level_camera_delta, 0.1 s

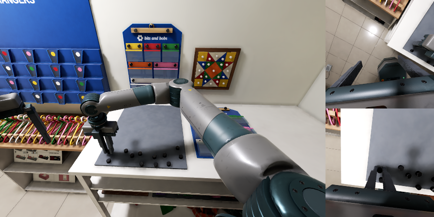R -258 512 415, 0 100 1, 100 0 -4, 18. L -445 327 273, 0 100 0, 82 0 57, 128. Base. Head -35 33. Camera 1345, 0 55 84, 100 0 0

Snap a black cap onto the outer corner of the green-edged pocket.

R534473513500500500482 L500500500500500500500 B500500500 E501500
